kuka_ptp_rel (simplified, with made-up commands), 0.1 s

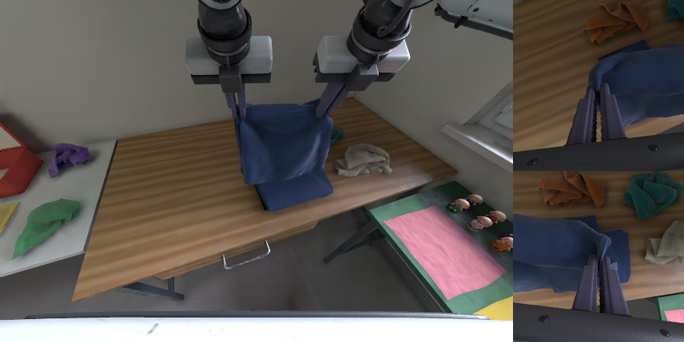R joints 110 41 -88 105 -94 89 -118, 528 -162 1135, 44 2 -90, 4 -100 0, 5. L joints 123 19 -103 96 95 -79 79, 522 43 1135, 44 1 -90, 4 -100 1, 7. Torso joints 395. Base. Head 0 50. Camera 147 0 1359, 64 0 -77, 0 -100 0

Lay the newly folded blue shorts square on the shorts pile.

R: GRIP(0.0)
L: GRIP(6.8)
